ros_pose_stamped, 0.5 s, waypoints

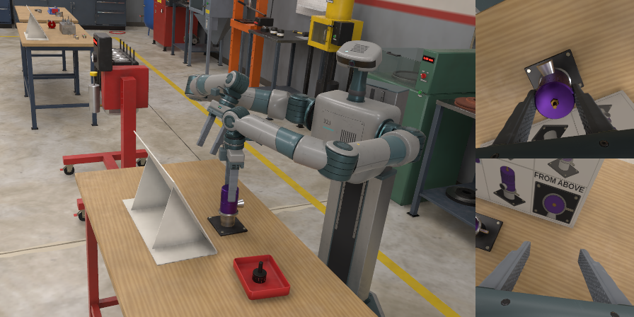R 512 -308 194, 43 -7 -90, -16 -99 0, 80. L 601 -88 123, 0 0 -100, 56 83 0, 57. Base. Camera 1652 908 850, -68 -63 -38, -70 71 8
right_pose: {position: {x: 0.5118, y: -0.3081, z: 0.1944}, orientation: {x: 0.971, y: -0.078, z: 0.224, w: 0.017}}
right_gripper: {position: 0.0798}
left_pose: {position: {x: 0.6011, y: -0.0882, z: 0.1231}, orientation: {x: -0.294, y: -0.956, z: 0.000, w: 0.000}}
left_gripper: {position: 0.0575}
base: {forward: 0.0000, left: 0.0000, turn_left: 0.000}

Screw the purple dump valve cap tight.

right_pose: {position: {x: 0.5119, y: -0.3085, z: 0.1942}, orientation: {x: 0.971, y: -0.078, z: 0.224, w: 0.017}}
left_pose: {position: {x: 0.6009, y: -0.0890, z: 0.1237}, orientation: {x: -0.310, y: -0.951, z: -0.001, w: 0.000}}
left_gripper: {position: 0.0803}
base: {forward: 0.0003, left: 0.0003, turn_left: 0.000}
